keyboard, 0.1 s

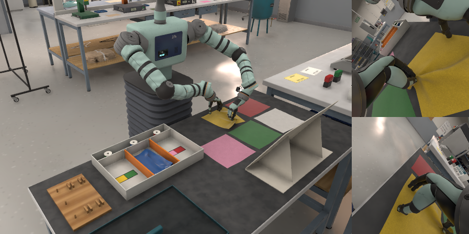R 225 841 1538, 1 100 0, 80 -1 61, 52, tips 13 7 104, 18 71 105, 3 71 105. L 310 825 1426, 0 100 0, 79 0 61, 0, tips 13 -36 103, 16 -47 104, 4 -46 104. Base. Camera 856, 0 50 87, 100 0 0

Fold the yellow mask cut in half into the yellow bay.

R> x1
